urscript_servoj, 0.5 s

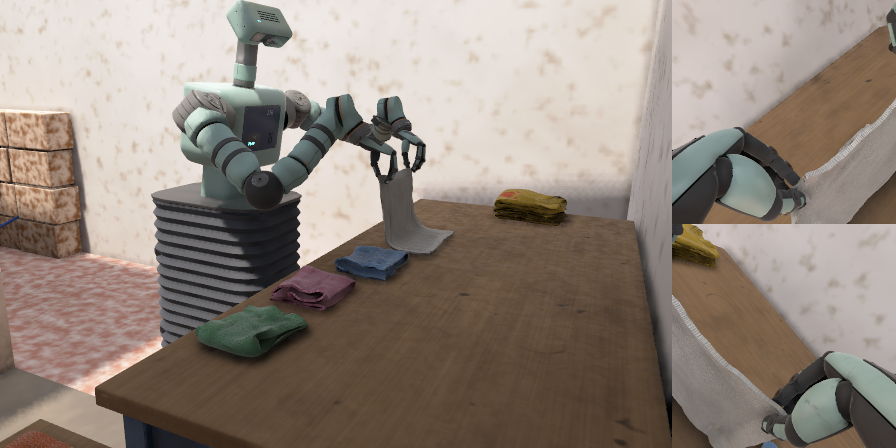R joints 58 28 -28 115 74 -129 93, 527 -72 985, 9 5 -100, 98 15 9, 2, tips 13 29 105, 17 44 105, 3 43 105. L joints 54 56 -30 119 80 -89 82, 525 144 987, 4 -29 -96, -98 16 -9, 3, tips 13 -30 105, 18 -47 105, 3 -44 106. Torso joints 218. Base. Camera 1004 -1350 1214, -42 87 -25, 90 44 1
servoj([1.0161, 0.4809, -0.4970, 2.0067, 1.2870, -2.2517, 1.6214]) # right
rq_move(250) # right
set_thumb([0.013, 0.029, 0.105]) # right
set_index([0.017, 0.044, 0.105]) # right
set_middle([0.003, 0.043, 0.105]) # right
servoj([0.9431, 0.9762, -0.5261, 2.0750, 1.4013, -1.5599, 1.4330]) # left
rq_move(246) # left
set_thumb([0.013, -0.030, 0.105]) # left
set_index([0.018, -0.047, 0.105]) # left
set_middle([0.003, -0.044, 0.106]) # left
set_torso([0.218])
set_base([0.000, 0.000, 0.0000])

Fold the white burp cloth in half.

servoj([0.9010, 0.5004, -0.5651, 2.1783, 1.3383, -2.3573, 1.7899]) # right
rq_move(255) # right
set_thumb([0.013, 0.031, 0.104]) # right
set_index([0.017, 0.043, 0.105]) # right
servoj([0.8127, 1.0245, -0.5493, 2.2541, 1.3402, -1.5674, 1.5480]) # left
rq_move(255) # left
set_thumb([0.013, -0.033, 0.104]) # left
set_index([0.018, -0.046, 0.105]) # left
set_middle([0.004, -0.043, 0.105]) # left
set_base([0.000, 0.000, 0.0001])
